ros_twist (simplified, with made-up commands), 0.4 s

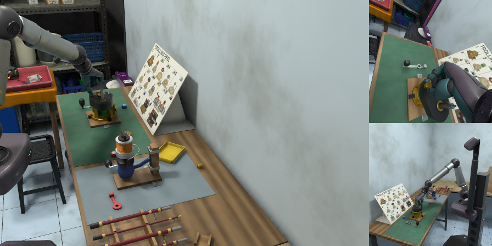R 324 439 127, 1 1 -100, 27 96 1, 2, tips 7 35 124, 24 59 127, 6 44 69, -10 41 63, -21 41 57. Base. Camera 639 -1053 794, 5 88 -48, 100 -5 3

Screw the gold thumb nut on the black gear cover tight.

twist: {linear: {x: 0.000, y: 0.000, z: 0.000}, angular: {x: 0.00, y: 0.00, z: 0.00}}
gripper: {position: 0.000}
thumb: {thumb_x: 0.008, thumb_y: 0.004, thumb_z: -0.005}
index: {index_x: -0.009, index_y: 0.000, index_z: 0.000}
middle: {middle_x: 0.000, middle_y: 0.000, middle_z: 0.000}
ring: {ring_x: 0.000, ring_y: 0.000, ring_z: 0.000}
little: {little_x: 0.000, little_y: 0.000, little_z: 0.000}
cmd_vel: {linear: {x: 0.000, y: 0.000}, angular: {z: 0.000}}
